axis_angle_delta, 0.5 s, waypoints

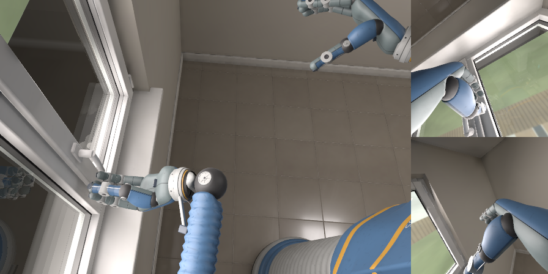R 670 -94 1665, 59 64 -49, 80 -53 28, 154, tips 26 -17 196, 37 167 199, 7 168 200, -22 168 194. L 759 592 1448, 70 69 20, -20 -8 98, 20, tips 27 -52 198, 37 -98 200, 7 -98 199, -22 -99 194. Camera 393 571 2264, 33 -34 -88, -66 -75 4

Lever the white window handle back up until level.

right position: -0.2 0.2 0.0; rotation: -0.20 0.50 0.85 0.1
left position: 4.7 -1.5 -0.7; rotation: -0.69 -0.66 0.30 14.9; gripper: 2.0; thumb: 0.0 0.0 0.0; index: 0.1 0.1 0.0; middle: 0.0 0.0 0.1; ring: 0.0 -0.1 0.1
